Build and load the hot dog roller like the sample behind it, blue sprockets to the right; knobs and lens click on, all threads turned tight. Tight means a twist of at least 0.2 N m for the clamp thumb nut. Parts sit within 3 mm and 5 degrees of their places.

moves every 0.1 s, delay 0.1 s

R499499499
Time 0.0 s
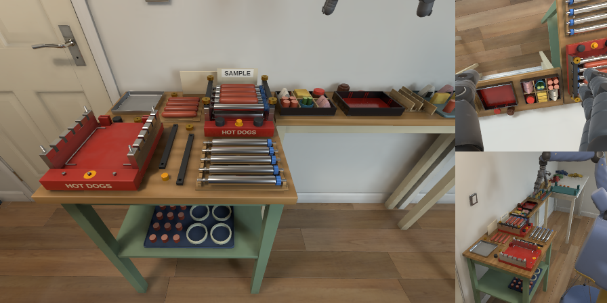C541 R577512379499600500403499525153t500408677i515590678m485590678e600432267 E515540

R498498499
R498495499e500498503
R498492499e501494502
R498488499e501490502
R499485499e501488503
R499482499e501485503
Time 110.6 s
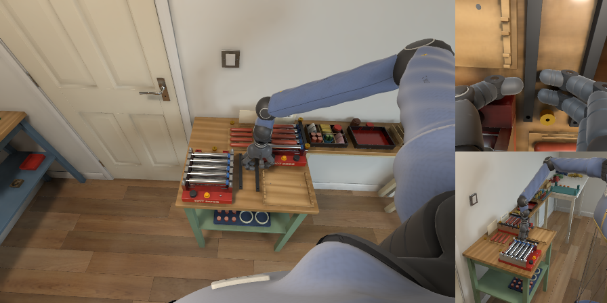C552 R537716396500600500400500507021t500478658i515521660m485521660e622567371 E481551

hold
hold
hold
Rt500505500i500496500m500495500
hold
Ri500495500
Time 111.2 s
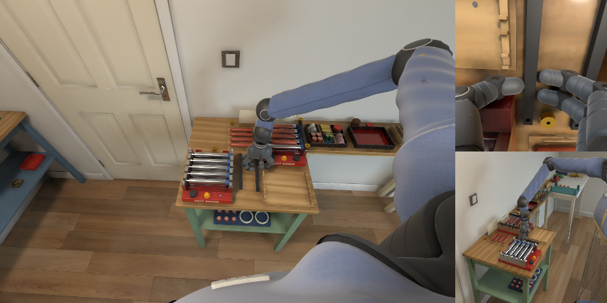C552 R536717396500600500400500507020t500478658i515520660m485520660e621568371 E481551

Rt500499500i500496500m500500501
Rt500499500i500500501
Rt500502498i500498499m500497499
Rt500507497i500496498m500495498
Rt500508496i500495497m500494497
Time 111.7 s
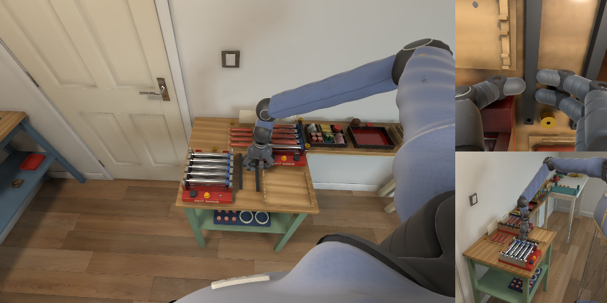C552 R536717396500600500400500507014t500481658i515516660m485517660e621568371 E481551

R499496499
R499486499t500507497i500494498m500493498
R497473499
R493462498
R486456498i500494497m500493497e498479503
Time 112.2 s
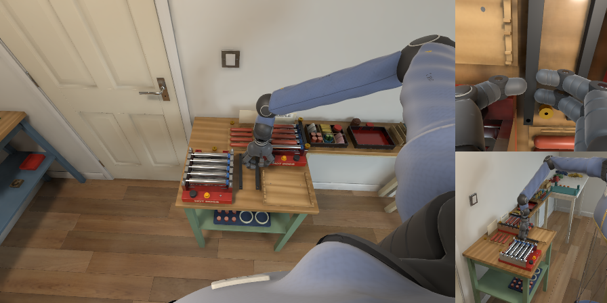C552 R536710395500600500400500508011t500482658i515516660m485516660e623565370 E481551

R476455498e489478508
R466458498
R458464497
R454471497499499499500
R450477497e459492519
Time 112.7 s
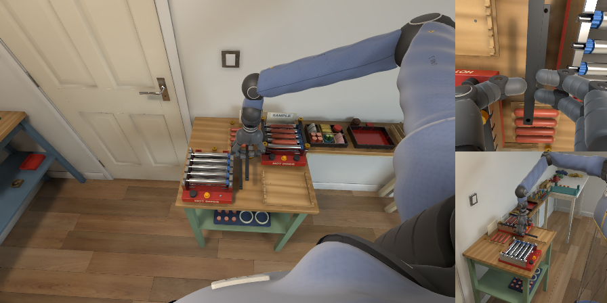C552 R520689395500600500400500507011t500482658i515516660m485515660e616555375 E481551

R448484496
R445487496
R445492495
R446494496
R446498496
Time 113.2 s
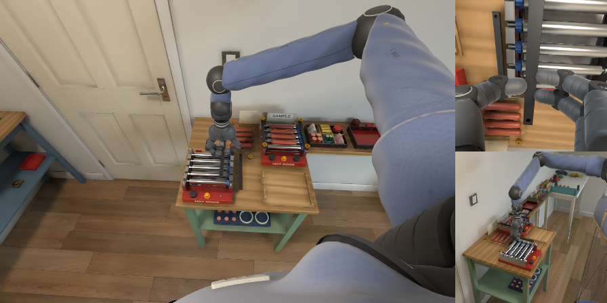C552 R495683394500600500400500507011t500482658i515516660m485515660e592554384 E481551

R445500496501499501500e447499511
R448502495
R455503496
R464505497
R475505498
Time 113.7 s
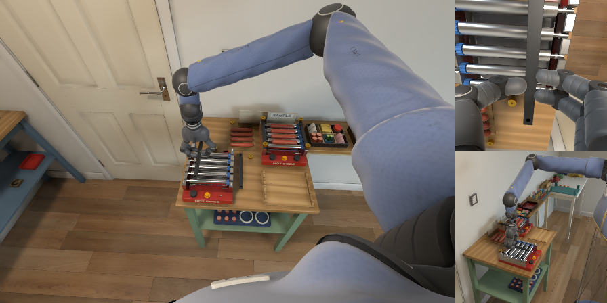C552 R469683393500600500400500506011t500482658i515516660m485515660e567555390 E481551

R486503498
R494501498
hold
hold
R492502498501500498500
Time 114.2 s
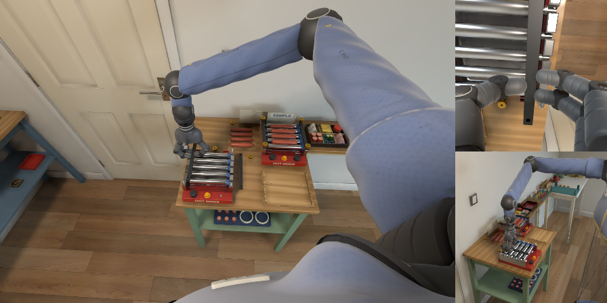C552 R461686392500600500400500506011t500482658i515516660m485515660e560557390 E481551

R485506498501500497500
R482507498501500496500e470503500
R485507498501500496500
R491506498
R497506498
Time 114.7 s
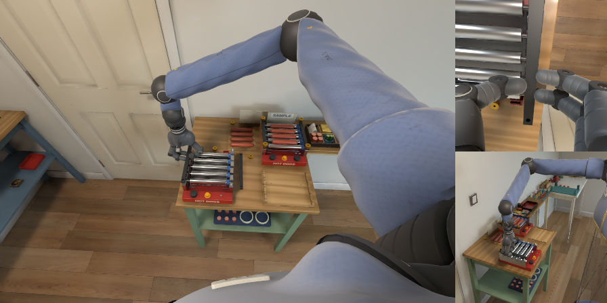C552 R455689392505600501400505506011t500482658i515516660m485515660e549558390 E481551

R500505499
R500505499501500500500
R500507499
R500509499
R500511499
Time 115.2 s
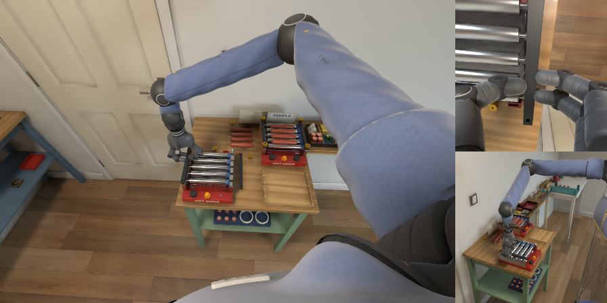C552 R454692393505600502400505506011t500482657i515515658m485515659e547560390 E481551

R500512499
R500510498
R500507498
hold
hold
R500502498
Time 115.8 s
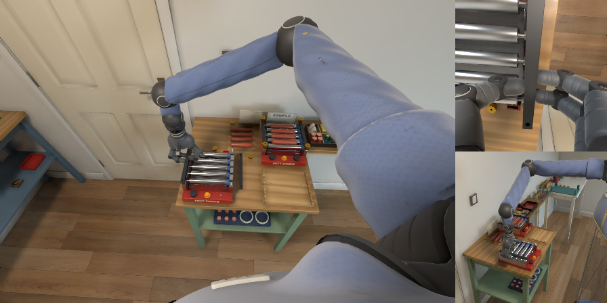C552 R454693393505600502400505506011t500482656i515515658m485515658e547562390 E481551

R500498498500500500500
R500498498
hold
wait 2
R499502498
R499505498501500500500
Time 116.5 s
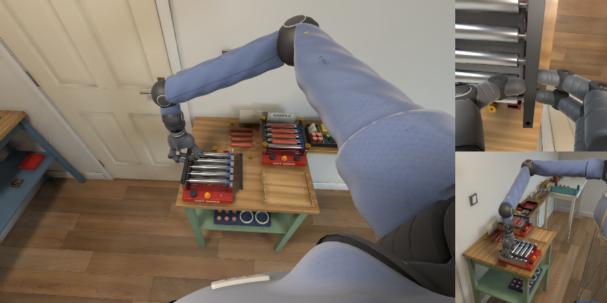C552 R455693392505600502400505506011t500482657i515515659m485515659e547561390 E481551

R499507498
R500510498
R500512498
R500513498501500500500
Re497502500
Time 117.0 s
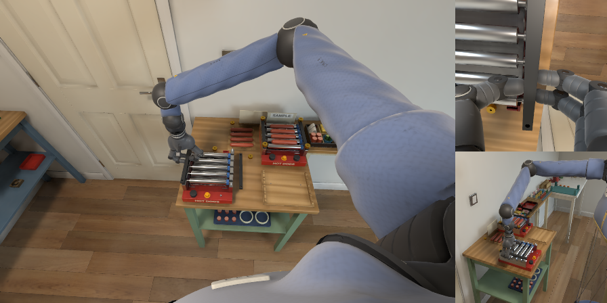C552 R454694393505600503400505506011t500482656i515515658m485515658e547563390 E481551

Rt500503500i500498502
Rm500498500
Rt500503501i500498502
Rt500503500i500498501m500497500
hold
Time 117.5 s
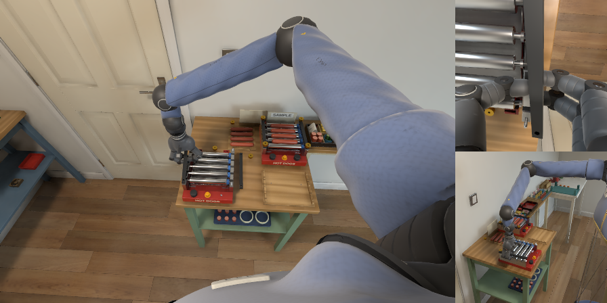C552 R454696392505600504400504506000t500491654i515508655m485508657e546562390 E481551

R500499499t500502500i500498501m500497500
R499498499
Rt500502500i500498501
R499498500t500503500i500498501m500497500
Ri500498501
R499499501t500503499i500497500m500497499
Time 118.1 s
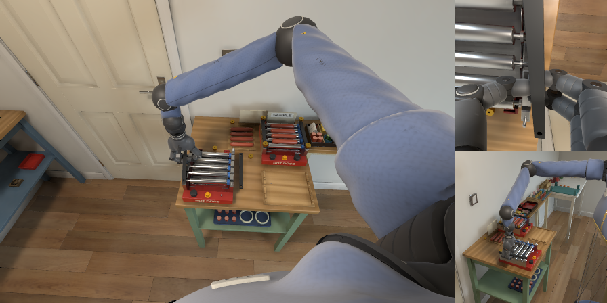C552 R454695392505600504400504506000t500492655i515506656m485506657e546561390 E481551

R499499501t500504499i500497500m500496499
R499499501
R499499501i500497500
R499500501t500504498m500496498
R499500501t500505498
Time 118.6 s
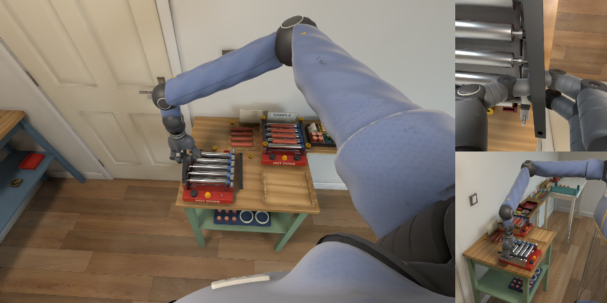C552 R454695393505600504400504506000t500493656i515505657m485505658e546561390 E481551

R499500501i500497499
R499500501
R499500501
hold
hold
